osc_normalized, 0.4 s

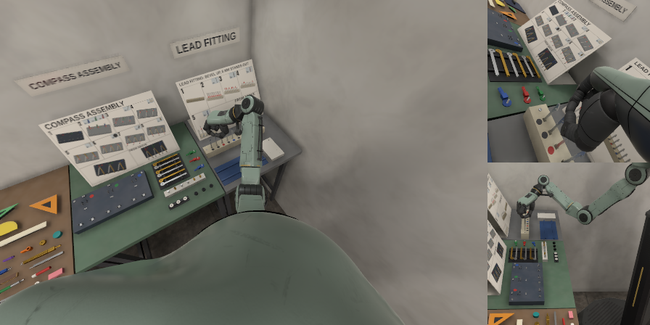R 619 294 905, -1 24 -97, 7 97 24, 0, tips 22 48 127, 26 62 128, 9 53 81, -14 50 72. Base. Head 14 56. Camera 95 16 1532, 54 14 -83, 25 -97 0

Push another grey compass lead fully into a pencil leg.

[0.013, -0.011, -0.001, 0.000, 0.000, 0.000, 0.99, 0.008, 0.016, -0.011, 0.002, -0.015, -0.011, 0.000, 0.000, -0.007, 0.000, 0.000, -0.008, 0.000, 0.000, 0.000, 0.000, 0.000]
